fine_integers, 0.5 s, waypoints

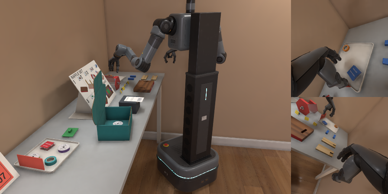R 389 -78 152, 0 1 -100, 76 64 0, 50, tips 17 14 124, 27 80 125, 6 80 124, -13 40 67. L 535 405 108, -2 10 -99, -97 -22 0, 66, tips 17 -6 123, 27 -88 124, 6 -88 125, -13 -41 67. Base. Camera -1315 1121 622, 82 -45 -36, -49 -87 -2
38949,-7759,15172,-13236,-28449,-83,5031,1672,1351,12363,2657,8019,12500,560,8046,12442,-1311,4033,6681,53484,40542,10751,-24059,19150,1214,6555,1658,-582,12331,2729,-8762,12449,560,-8812,12462,-1314,-4055,6651,0,0,0

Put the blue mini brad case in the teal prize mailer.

38966,-7763,15168,-13234,-28446,-85,5042,1679,1334,12363,2689,8048,12498,560,8051,12437,-1313,3962,6690,53575,40256,4039,-24861,18050,1282,5780,1658,-982,12331,2729,-8462,12449,560,-8544,12438,-1314,-3955,6651,0,1,-2
